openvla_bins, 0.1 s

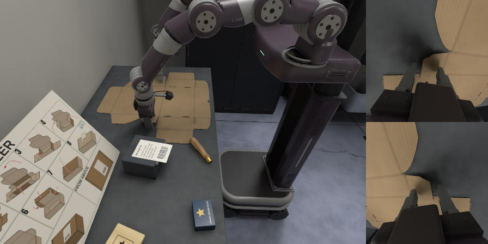R -116 -244 1152, -1 88 47, 5 -47 88, 50. L -134 -9 883, 2 59 81, 5 -81 59, 50. Base. Camera 604, 0 -75 -66

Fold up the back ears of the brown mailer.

127 131 124 128 128 128 136 128 128 128 128 128 128 136 128 128 128
